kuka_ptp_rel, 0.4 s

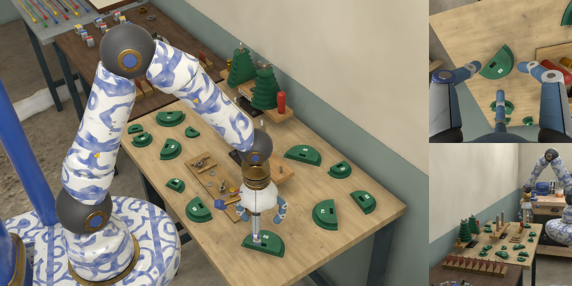R joints -25 24 -26 126 18 34 -82, 423 12 69, 0 0 -100, 38 92 0, 71, tips 0 -46 147, 37 21 147, -37 21 147. Torso joints 534. Base. Camera 242 -750 1040, 10 74 -67, 97 -21 -10

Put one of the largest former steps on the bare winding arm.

PTP_REL {A1 0.11, A2 1.89, A3 0.54, A4 -0.55, A5 1.49, A6 -0.98, A7 0.02}
GRIP(75.1)
